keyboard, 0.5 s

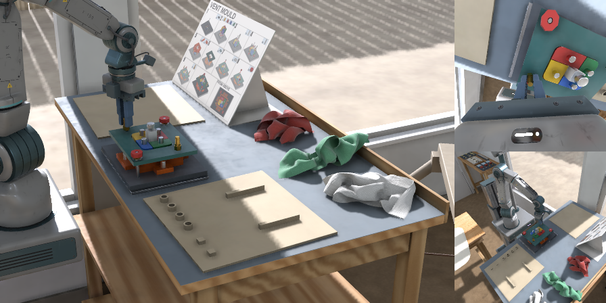R -264 725 1717, 0 100 0, 76 0 -65, 12. Base. Camera 1674, 0 43 90, 100 0 0

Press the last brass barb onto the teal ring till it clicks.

> f23 s1 x12
